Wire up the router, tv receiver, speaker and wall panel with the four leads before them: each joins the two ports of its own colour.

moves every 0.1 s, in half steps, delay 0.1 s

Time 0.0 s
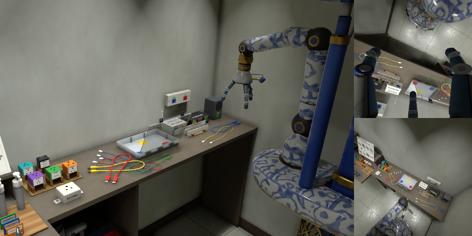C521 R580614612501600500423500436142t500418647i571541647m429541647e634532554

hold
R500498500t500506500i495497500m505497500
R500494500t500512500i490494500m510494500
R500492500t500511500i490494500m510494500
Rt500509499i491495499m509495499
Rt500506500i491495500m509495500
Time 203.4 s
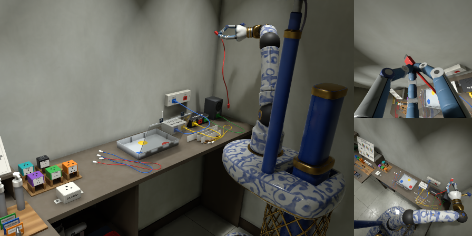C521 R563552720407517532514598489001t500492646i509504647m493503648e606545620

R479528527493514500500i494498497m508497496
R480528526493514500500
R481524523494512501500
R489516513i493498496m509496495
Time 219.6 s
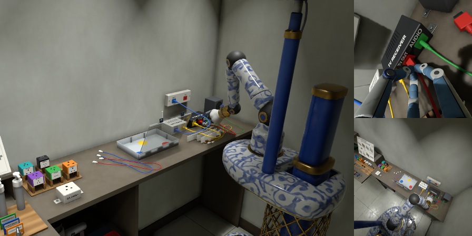C521 R551681705444560557545580460000t500496645i508506647m494507649e574570636

R480500521
R478500522t500503498
R477500521
hold
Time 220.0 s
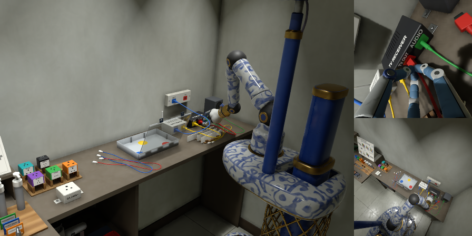C521 R551681705444561557545579459001t500497645i508508647m494509649e574569635

hold
R492502510
R504504500i490491494
R509504495
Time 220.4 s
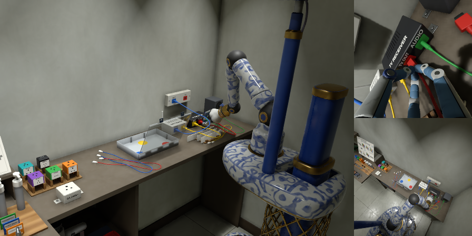C521 R551681705444560557545580460000t500496645i508506647m494507649e574570636

R510500494
R509498495t500500499i494497496m508494494
R509496495t500494500i501502498m498500496
R508494493t500490501i506505500m492505498
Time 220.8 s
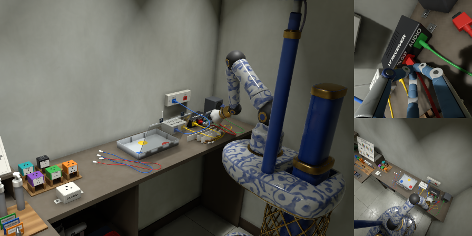C521 R552681704443559557544581461000t500493646i509503647m493503649e574570636

R509492492t500490501i506506500m492506498
R508486493i506505501
R508482493i503502500
R508474490i501501500
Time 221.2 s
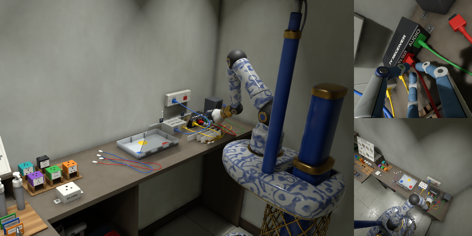C521 R554679702444559558544581461018t500483646i515508647m486508646e575567634

R508468490
R506478494
hold
hold
